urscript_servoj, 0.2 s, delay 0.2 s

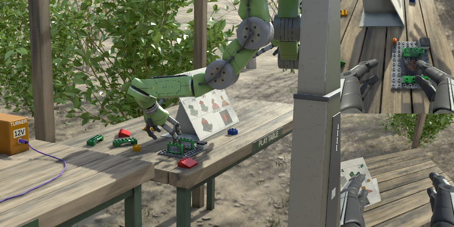R joints 77 -13 45 89 77 -104 75, 355 -618 338, 77 -26 -58, -31 -95 1, 126, tips 18 -74 147, 18 74 147, -18 74 147, -18 -74 147. L joints 10 -10 36 57 74 -112 24, 443 102 73, -3 -63 -78, -100 3 2, 76, tips 18 46 147, 18 -46 147, -18 -46 147, -18 46 147. Torso joints 778. Base. Camera -629 1782 585, 52 -83 -21, -85 -53 0
servoj([1.3520, -0.2224, 0.7864, 1.5512, 1.3502, -1.8237, 1.3026]) # right
rq_move(0) # right
set_thumb([0.018, -0.074, 0.147]) # right
set_index([0.018, 0.074, 0.147]) # right
set_middle([-0.018, 0.074, 0.147]) # right
set_ring([-0.018, -0.074, 0.147]) # right
servoj([0.1680, -0.1825, 0.6354, 0.9924, 1.2998, -1.9571, 0.4188]) # left
rq_move(101) # left
set_thumb([0.018, 0.046, 0.147]) # left
set_index([0.018, -0.046, 0.147]) # left
set_middle([-0.018, -0.046, 0.147]) # left
set_ring([-0.018, 0.046, 0.147]) # left
set_torso([0.778])
set_base([0.000, 0.000, 0.0000])

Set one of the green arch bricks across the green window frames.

servoj([1.3512, -0.2217, 0.7862, 1.5506, 1.3493, -1.8230, 1.3028]) # right
servoj([0.1722, -0.2176, 0.6763, 1.0274, 1.3253, -1.9896, 0.4457]) # left
set_index([0.018, -0.047, 0.147]) # left
set_ring([-0.018, 0.047, 0.147]) # left
set_base([0.000, 0.000, -0.0002])
